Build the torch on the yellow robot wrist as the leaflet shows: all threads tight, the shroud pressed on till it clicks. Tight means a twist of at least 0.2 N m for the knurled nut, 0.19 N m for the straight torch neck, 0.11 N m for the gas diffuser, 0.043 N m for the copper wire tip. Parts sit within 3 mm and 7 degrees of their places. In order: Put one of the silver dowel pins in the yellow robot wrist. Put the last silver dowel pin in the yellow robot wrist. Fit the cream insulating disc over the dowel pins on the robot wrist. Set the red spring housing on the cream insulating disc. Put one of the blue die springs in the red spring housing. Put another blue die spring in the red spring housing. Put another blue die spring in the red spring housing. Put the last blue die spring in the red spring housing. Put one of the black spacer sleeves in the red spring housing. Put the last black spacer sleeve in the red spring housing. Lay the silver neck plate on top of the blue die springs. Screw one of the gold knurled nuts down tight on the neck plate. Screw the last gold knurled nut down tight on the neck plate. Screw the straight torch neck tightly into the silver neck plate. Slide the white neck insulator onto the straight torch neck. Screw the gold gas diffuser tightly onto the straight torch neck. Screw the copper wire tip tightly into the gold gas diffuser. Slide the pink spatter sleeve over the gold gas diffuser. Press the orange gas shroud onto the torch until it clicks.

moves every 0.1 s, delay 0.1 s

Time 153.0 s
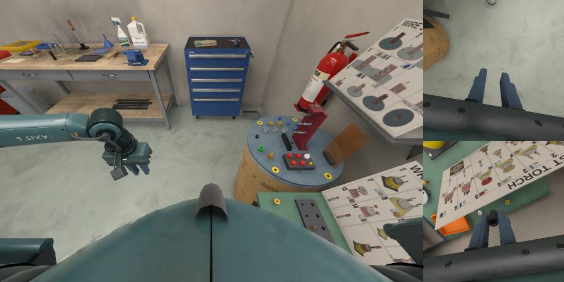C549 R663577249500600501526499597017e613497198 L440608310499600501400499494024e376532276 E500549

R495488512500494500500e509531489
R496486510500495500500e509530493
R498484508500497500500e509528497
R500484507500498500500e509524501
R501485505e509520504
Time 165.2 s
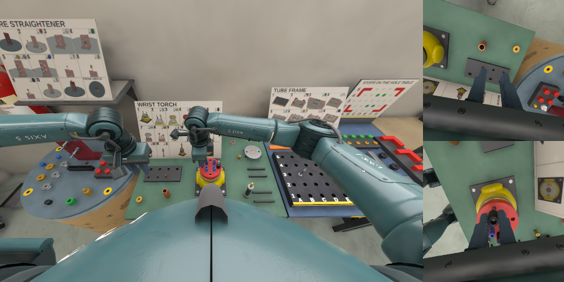C549 R490618326501600500499500600016e562563307 L440607310499600501400499494024e376532276 E500549

hold
hold
R500503500
R500506500
R500508500
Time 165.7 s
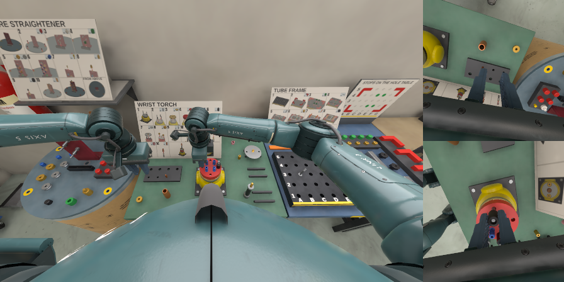C549 R490619326501600500499500600016e562563307 L440607310499600501400499494024e376532276 E500549

R500509500
R500509500
R500509500
R500507500
R500504500
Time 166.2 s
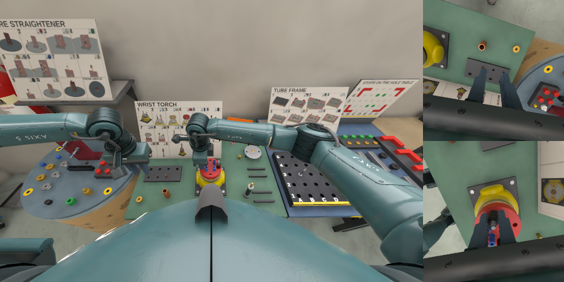C549 R490624325501600500499500600016e562566306 L440607310499600501400499494024e376532276 E500549

R500502500
hold
hold
hold
R500500500500500500510
R500500500500500500507
